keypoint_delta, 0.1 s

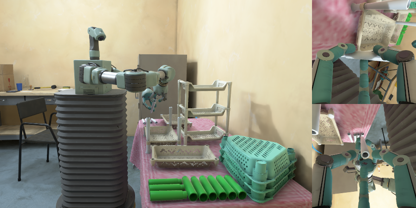R 1 211 1389, -25 70 67, -91 -40 8, 36, tips 0 -26 146, 22 13 147, -22 13 146. L -28 288 1471, 25 72 -65, 68 -60 -41, 31, tips 0 29 147, 27 -12 147, -11 -6 144. Base. Camera 459, 0 17 98, 100 -1 0

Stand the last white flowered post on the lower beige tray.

R493505503511501501502500503i500500500m500500500 L500500500490509506510491494t500499500i496497499m509506494 B500500500
